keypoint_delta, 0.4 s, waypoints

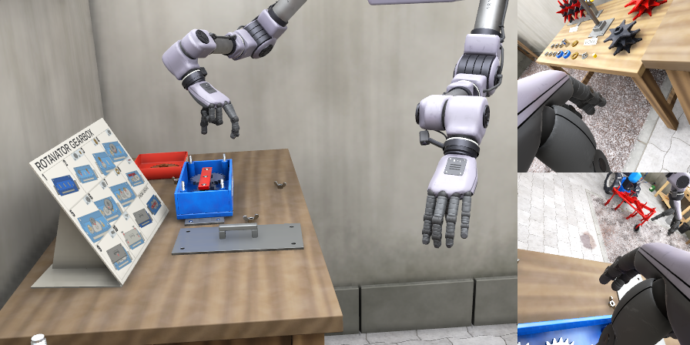R -127 350 1559, 0 100 0, 84 0 -55, 87, tips 15 -4 125, 25 97 126, 5 100 125, -11 40 66, -27 37 59. L 320 440 1032, 0 100 0, 53 0 85, 96, tips 15 12 123, 26 -105 124, 5 -106 125, -16 -106 122, -40 -102 103. Base. Camera 1369, -2 29 96, 100 5 0

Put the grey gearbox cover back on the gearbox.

R508510460519501507480501493t500505500i500493500m500492500r500500500l500500500 L500500500 B500500500
